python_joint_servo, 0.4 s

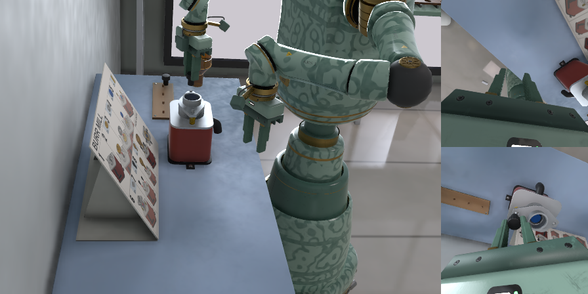R joints 106 17 -112 104 -108 82 -135, 415 -41 988, 0 0 -100, -27 96 0, 25. L joints 83 71 -86 124 114 -103 -77, 375 319 984, 0 0 -100, 31 -95 0, 37. Torso joints 368. Base. Camera 878 1327 1677, -32 -78 -54, -94 33 8
right.servo_j([1.858, 0.298, -1.955, 1.820, -1.883, 1.438, -2.355])
right.gripper.move(0.025)
left.servo_j([1.444, 1.248, -1.509, 2.163, 1.989, -1.796, -1.349])
left.gripper.move(0.037)
torso.move(0.368)
base.move(0.000, 0.000, 0.000)

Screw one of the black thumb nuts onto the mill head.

right.servo_j([1.839, 0.282, -1.959, 1.809, -1.895, 1.424, -2.339])
right.gripper.move(0.019)
left.servo_j([1.444, 1.249, -1.509, 2.163, 1.989, -1.795, -1.350])
